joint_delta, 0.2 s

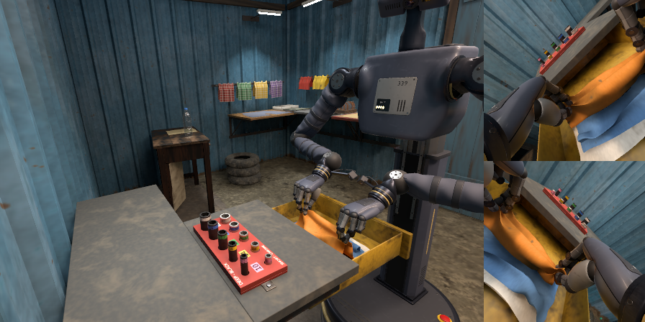R joints 10 41 -67 125 -33 -68 72, 400 -108 766, 38 -1 -92, 91 17 38, 0, tips 16 30 123, 23 44 124, 5 42 123, -10 42 56, -22 41 51. L joints 20 38 -75 121 -29 -71 74, 415 79 765, 37 0 -93, -91 19 -37, 0, tips 17 -40 123, 25 -53 125, 5 -53 124, -10 -43 56, -22 -42 51. Torso joints 685. Base. Camera 975 490 1207, -47 -83 -29, -86 51 -5

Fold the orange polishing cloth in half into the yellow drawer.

R490503497503495499504500t501516495i497493496m500495497r501500500l500500500 L496503487501490496511500t501482492i497510496m500507496r500500500l500500500 T499 B500500500
